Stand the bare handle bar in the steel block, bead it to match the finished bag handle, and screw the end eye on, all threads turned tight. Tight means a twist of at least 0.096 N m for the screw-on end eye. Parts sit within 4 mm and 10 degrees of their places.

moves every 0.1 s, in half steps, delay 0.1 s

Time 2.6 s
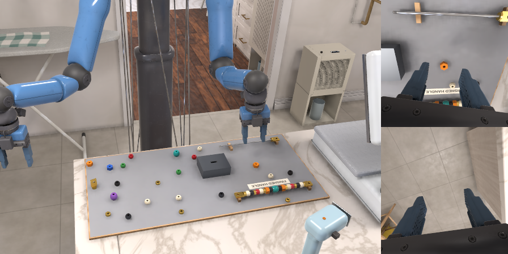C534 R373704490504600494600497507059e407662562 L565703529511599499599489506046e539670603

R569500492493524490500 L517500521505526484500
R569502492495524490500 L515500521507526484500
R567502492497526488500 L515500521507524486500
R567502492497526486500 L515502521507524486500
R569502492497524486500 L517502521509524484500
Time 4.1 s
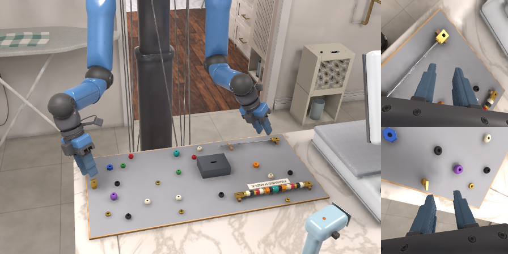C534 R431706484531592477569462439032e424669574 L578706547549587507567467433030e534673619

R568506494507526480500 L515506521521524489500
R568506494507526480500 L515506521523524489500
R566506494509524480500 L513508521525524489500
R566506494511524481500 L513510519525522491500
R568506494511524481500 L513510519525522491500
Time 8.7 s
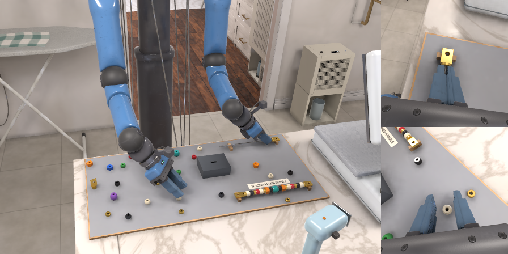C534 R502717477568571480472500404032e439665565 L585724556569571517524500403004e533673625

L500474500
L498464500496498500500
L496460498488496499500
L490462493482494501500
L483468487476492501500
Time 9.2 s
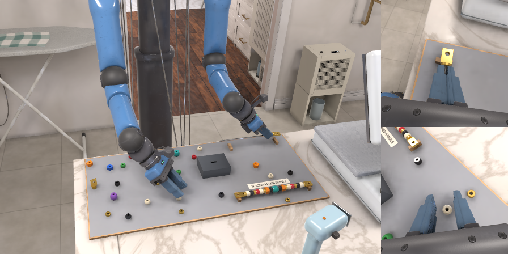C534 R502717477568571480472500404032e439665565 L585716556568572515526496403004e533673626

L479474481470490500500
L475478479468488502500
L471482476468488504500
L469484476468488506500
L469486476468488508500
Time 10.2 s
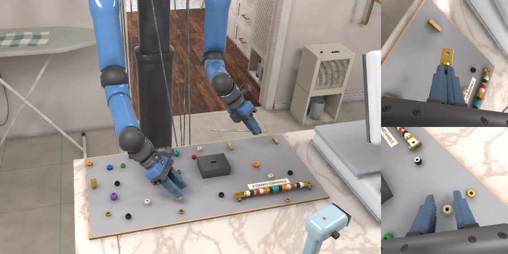C534 R502717477568571480472500404032e439665565 L570705544561578485549449429004e533673631

L467492476471486512500
L465492476471486514500
L467492474471486514500
L467492476471486516500
L465492476471486518500
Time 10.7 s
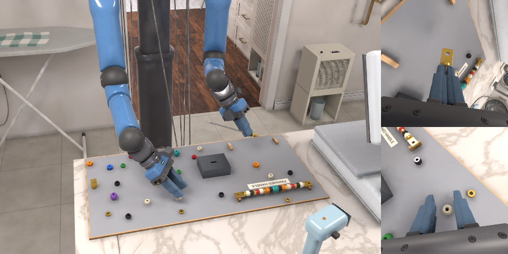C534 R502717477568571480472500404032e439665565 L560703537553579471564439453004e533673632

L465494476473486519500
L465494474473486519500
L465494474475486521500
L465496476475486523500
L465496476475486523500
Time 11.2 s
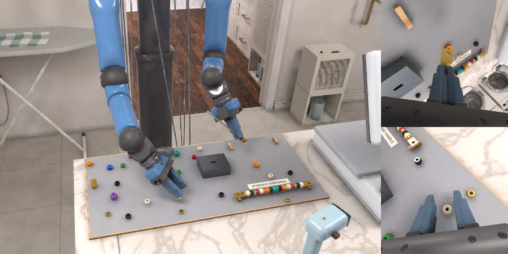C534 R502717477568571480472500404032e439665565 L551702530544579457580444479004e533673633

L465496476477488523500
L465498476477488523500
L465500476479486525500
L465500476479486527500
L463500476479486527500
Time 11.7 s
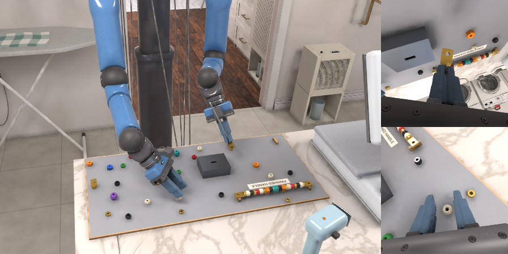C534 R502717477568571480472500404032e439665565 L541701523533576445592461502004e534673633

L463504478481486527500
L467504478482488529500
L471508480483488527500
L475512485485490523500
L482512491489494517500
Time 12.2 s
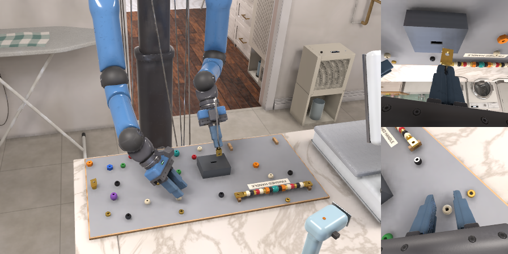C534 R502717477568571480472500404032e439665565 L532703517522572435597489520004e534673633

L492510496493496512500
L498506500498498506500
hold
hold
hold
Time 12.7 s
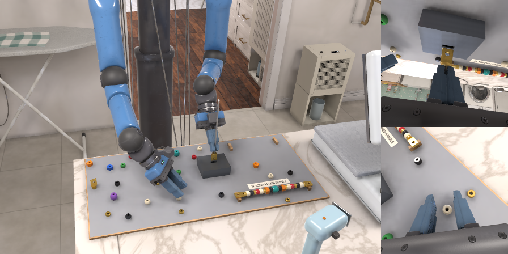C534 R502717477568571480472500404032e439665565 L529705515517571431597500524004e534673634

L500502498
L500504498
L502508498
L502514498
L500518498
L500520500
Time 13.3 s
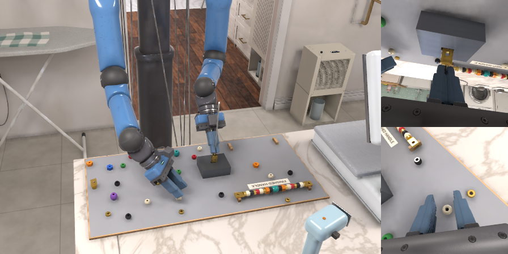C534 R502717477568571480472500404032e439665565 L529708515517571431597500524004e534673633

L500520502
L500518500
L500512500
L500506500
hold
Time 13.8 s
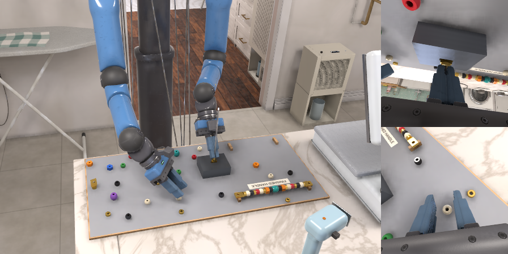C534 R502717477568571480472500404032e439665565 L529712515517571431597500524004e534673634

hold
hold
R498510500 L500504500500500500526
R498520500
R498526500
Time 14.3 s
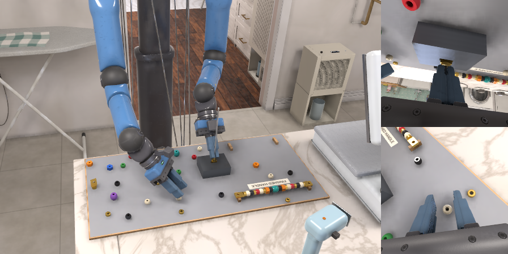C534 R501718477568571480472500404032e439665565 L529712515517570431597500524004e534673634

R498528500502500500480
R498522500
R500512500
hold
L500498504
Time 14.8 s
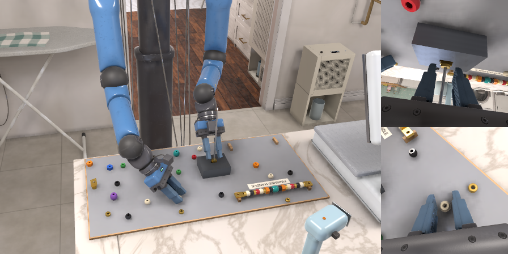C534 R501724477568571481472501404021e439664563 L529713514517570431597500524030e534673634

L497498514
L495500526
L494500542502498502500
R500498500 L495498552504494506500
R500486502 L507496546505490512500
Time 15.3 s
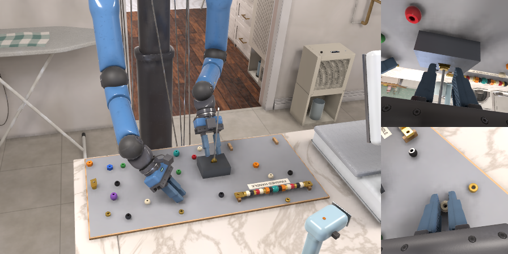C534 R501724477568571481472501404017e439664563 L528713520517571432597500524030e535672639

R502470506 L522494533507484520500
R505446516 L533492520509478525500
R511424527 L538492510511476525500
R516414541500502498500 L540490502511476527500
R519408549 L540490496511476527500
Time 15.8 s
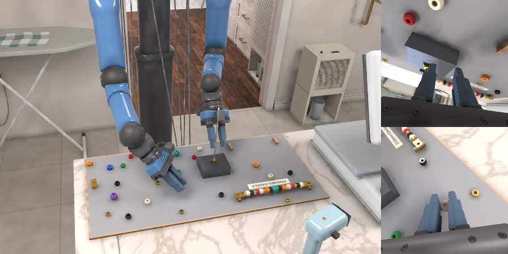C534 R502712481568571480472500404017e438667568 L535711529514579440590516541030e534672643

R521408555 L537492490511478527500
R523410557500500500500 L535492484511478527500
R525414559 L533494478511476527500
R527414560 L527494473511476525500
R531416562502500500500 L524496469511476525500
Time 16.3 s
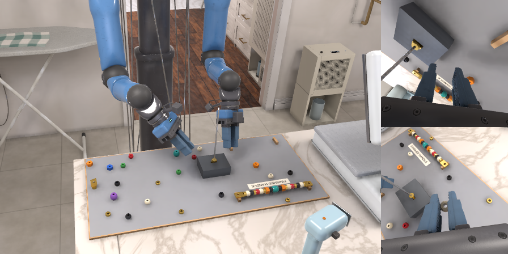C534 R508687496567571479470500405017e438670578 L545709525504586450572532561030e532673632

R533416562 L520496467511476527500
R535416562500500498500 L518496465511476527500
R537420560 L514498463511476527500
R539434548500500500500 L510500460511478527500
R538450534 L508500460511478527500
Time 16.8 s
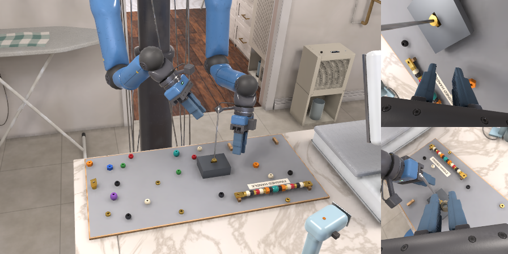C534 R517664513568570478469500405017e442670580 L550708516492591459546540579030e536673616

R529470518502500500500 L504500460511476527500
R518486505 L500500458511476527500
R508496500 L498502458511476527500
L494504458509476525500
L490504459509478525500
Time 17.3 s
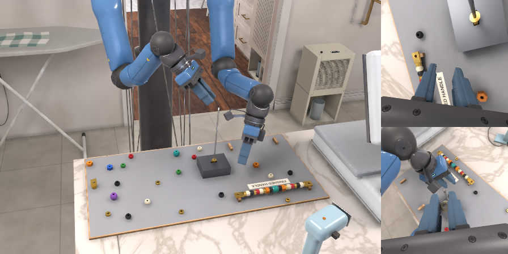C534 R523657518567571479469501405017e447668577 L551709504476590465516540591030e541669600

L488504461511478527500
L484506461511476527500
L482508461509476527500
L478508463509476527500
L474510465509476527500
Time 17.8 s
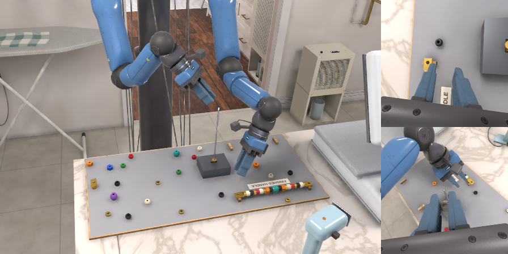C534 R523657518567571479469500405017e447668577 L547711493462586466485531594030e545664589

L470512468511478527500
L467512472511478527500
L465512476509476527500
L465512480509476527500
L469512484509480523500
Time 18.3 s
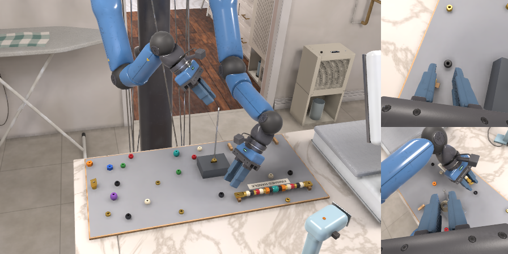C534 R523657518567571479469501405017e447668577 L539715484448577464458514590030e546660581

L473510488507482518500
L478508493505488514500
L486504497504492508500
L494500498500496504500
hold
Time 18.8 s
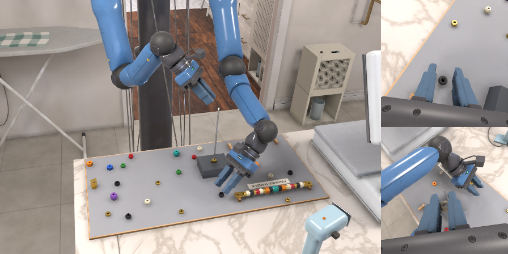C534 R523657518567571479469501405017e447668577 L532717481441571461444500583030e546659579

hold
hold
R508500498 L500508502
R516502495 L500518502
R527502491 L500524500
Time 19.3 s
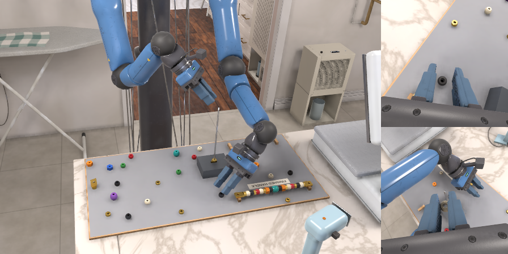C534 R524657517567571479469500405017e447668577 L532719481441570460444500583030e546659579

R532504492 L500526500500500498482
R529508492 L500520502
R520510493 L500510500
R510518499
R502530500
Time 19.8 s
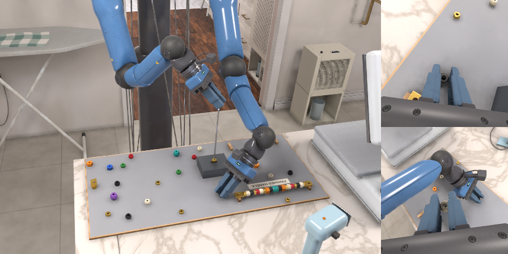C534 R532659515567571479469501405017e450667575 L532724481442571460444500583018e546658578

R500558500
R500582500
R500596500
R500602500 L500498500
R498602502 L506488502
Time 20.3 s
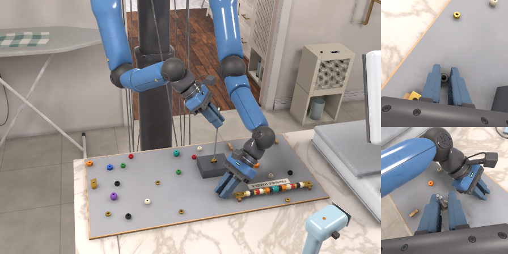C534 R532680515567571479469501405017e445670582 L532724481442571460444501583018e546658578

R498600502 L516474505500498500500
R498598500 L525452515500494500500
R498594500500502500515 L531432528500492502500
R500572502 L532418540500490502500
R500550502498500500500 L529410548502490500500
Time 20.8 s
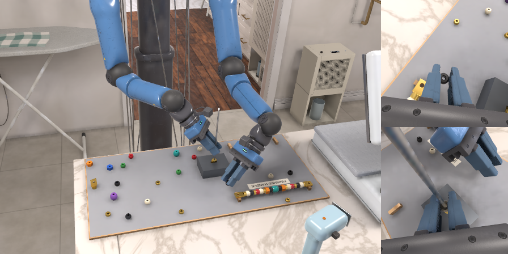C534 R532707515567571479469501405017e440671587 L538711485444571457440501580018e546662585

R500526502 L523410555502490500500
R498508500 L517412559500490502500
L511412561500490502500
L509412563500490500500
L503414564500490500500
